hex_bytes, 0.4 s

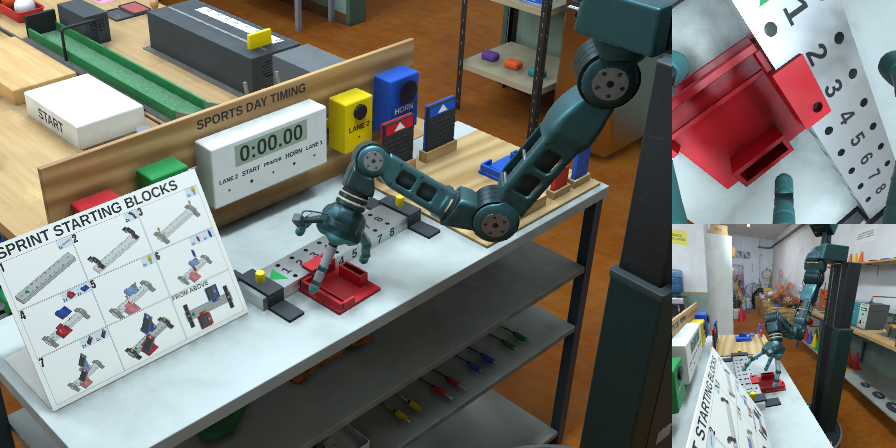R -23 1068 1593, -28 92 29, 29 -21 94, 147, tips 0 -82 153, 71 41 153, -70 41 153. Base. Camera 1132, 0 53 85, 100 0 0

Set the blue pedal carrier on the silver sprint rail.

81B8127BB80080080001C800800800800800800800800800800800800
